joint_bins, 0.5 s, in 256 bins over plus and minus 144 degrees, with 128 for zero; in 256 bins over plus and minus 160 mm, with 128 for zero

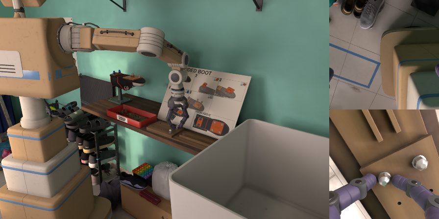R joints 82 103 -106 91 -64 2 -49, 158 -640 782, 0 0 -100, -60 80 0, 19, tips 0 -18 146, 0 17 146. L joints 3 16 -35 119 36 -115 93, 272 218 727, 0 0 -100, 0 -100 0, 126, tips 0 75 146, 0 -74 147. Torso joints 462. Base. Camera -911 -860 1269, 91 24 -35, 26 -97 0

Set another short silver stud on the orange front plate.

128 128 128 128 128 128 128 0 128 134 128 128 123 128 128 128 128 128 128 128 128 255 128 128 128 128 128 128 128 128 128 128
